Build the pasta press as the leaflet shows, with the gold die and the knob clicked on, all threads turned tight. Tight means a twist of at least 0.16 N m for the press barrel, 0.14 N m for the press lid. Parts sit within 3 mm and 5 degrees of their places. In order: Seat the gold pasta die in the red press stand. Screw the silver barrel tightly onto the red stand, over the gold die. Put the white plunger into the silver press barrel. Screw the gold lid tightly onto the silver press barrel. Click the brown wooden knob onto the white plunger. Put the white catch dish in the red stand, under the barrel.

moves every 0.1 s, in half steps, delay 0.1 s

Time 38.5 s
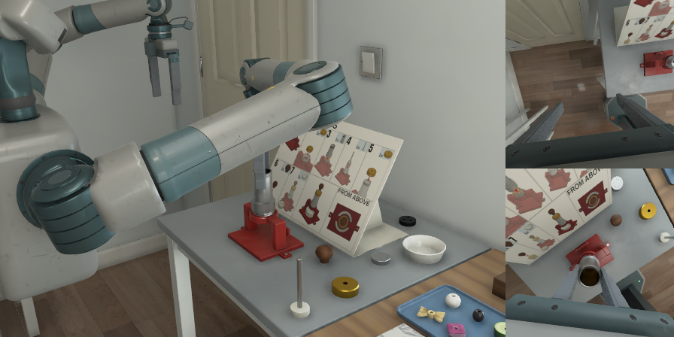C520 R503622549500600500471500404047e528549468 L436584626500600500555500417128e352534622

R500498498502630500500
R500498498502630500500
R500498498502632500500e487470504
R500498498502632500500
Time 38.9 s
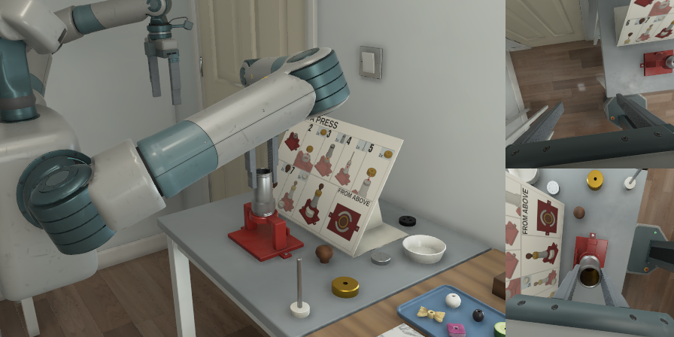C520 R503622549500600500410500456047e526544468 L435584626500600500555500417128e352534622

R500498498502632500500
R500498498502632500500
R500498498502630500500e479464508
R500498498500630500500
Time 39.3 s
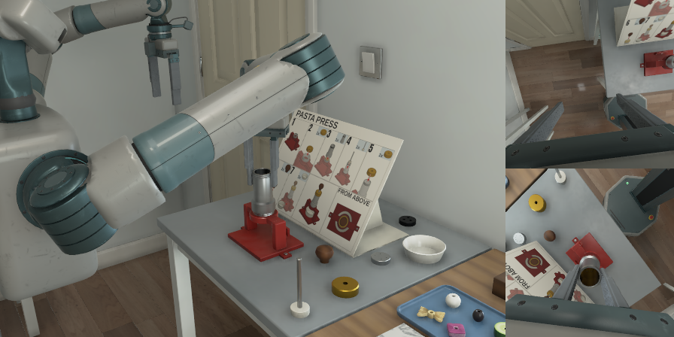C520 R503622549500600500407500536047e524538468 L435584626500600500555500417128e352534622

R500498498500632500500
R500498498500632500500
R500498498500632500500
R500498498500630500500e468458514
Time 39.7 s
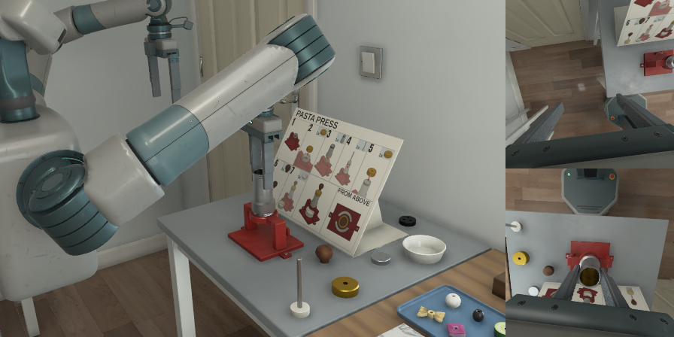C520 R503622549500600500463500593047e520531469 L435584626500600500555500417128e352534622

R500498498500630500500
R500498498500632500500
R500498498500632500500
R500498498500632500500
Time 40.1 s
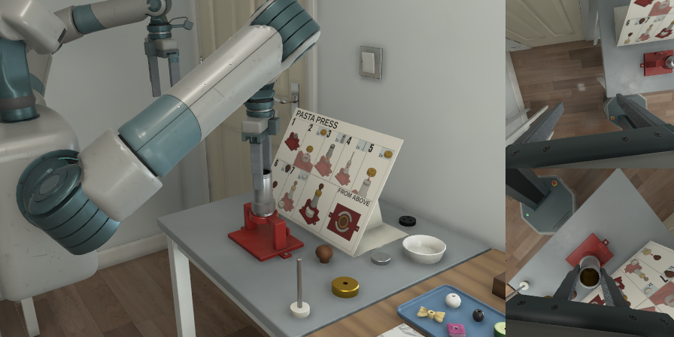C520 R503622550500600500534500594047e514523471 L435584626500600500555500417128e352534622

R500498498500624500500
R500498498500586500500
hold
hold
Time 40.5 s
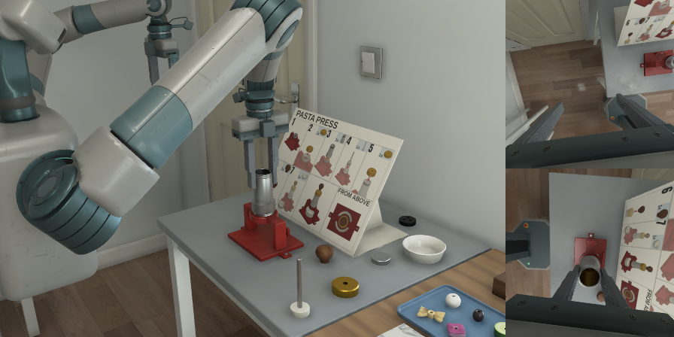C520 R503622550500600500590500544047e507516473 L435584626500600500555500417128e352534622

hold
hold
R499498496500500500511
hold
hold
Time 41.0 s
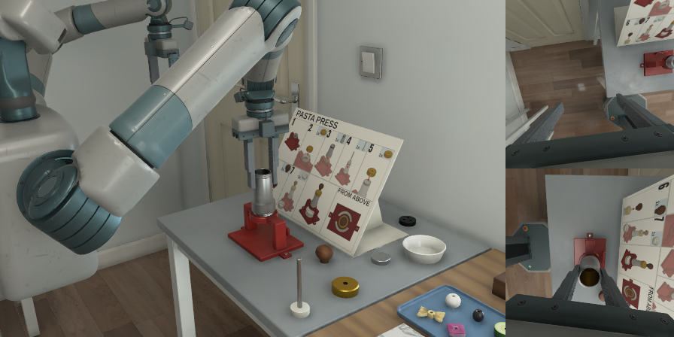C520 R503622550500600500591500542049e506515473 L436584626500600500555500417128e352534622

hold
R500498498500476500500
R500498498500432500500
R500498498500394500500
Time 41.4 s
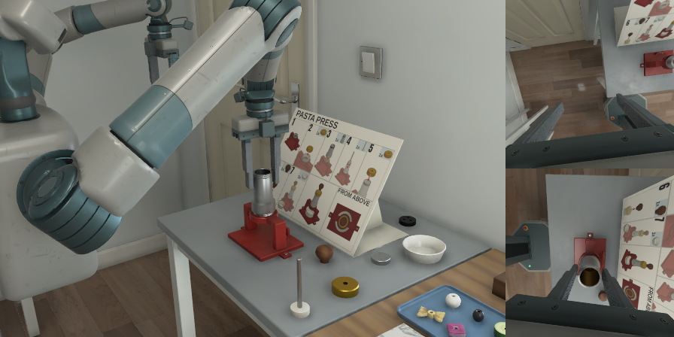C520 R503622550500600500589500545058e507516473 L435584626500600500555500417128e352534622

R501498496500374498500
R501500496500370498500
R499500496500370500500
R498498498500370500500
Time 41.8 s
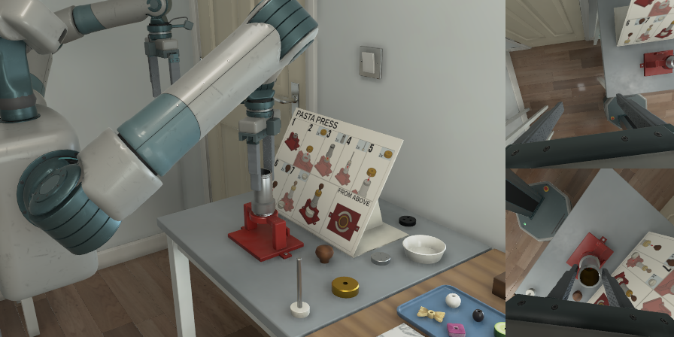C520 R503622550500600500538500593058e514523471 L436584626500600500555500417128e352534622

R500498498500370500500e530542495
R500498498502370500500
R499498496500370500500
R499498496500370500500
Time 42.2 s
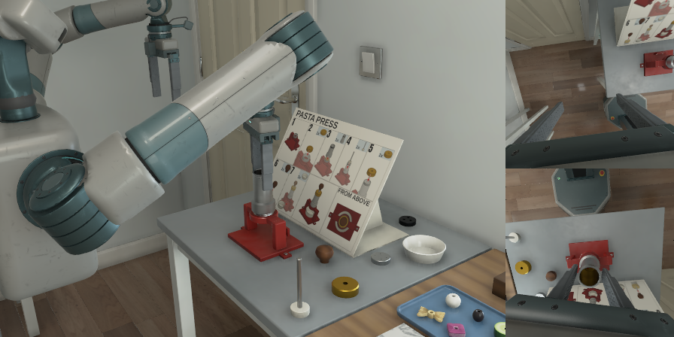C520 R503622550500600500458500591058e519530469 L436584626500600500555500417128e352534622

R499498496500370500500
R500500498500370500500e518540499
R500500498500370500500
R500498498500370500500
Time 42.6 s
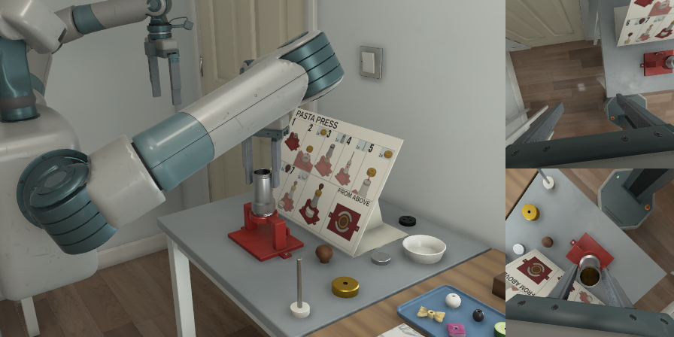C520 R503622549500600500405500532058e524538468 L436584626500600500555500417128e352534622

R499498496500368500500
R499498496500368500500e513532502
R497500496500370500500
R500498498500370500500
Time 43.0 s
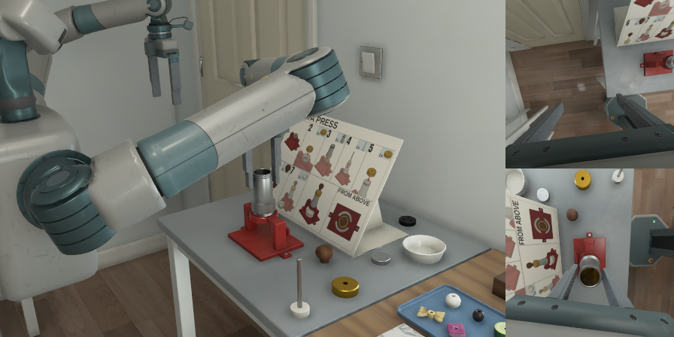C520 R503622549500600500412500452058e526544468 L436584626500600500555500417128e352534622

R498498498500370500500
R500498498500370500500e507528505
R499500496500370500500
R499498496500370500500
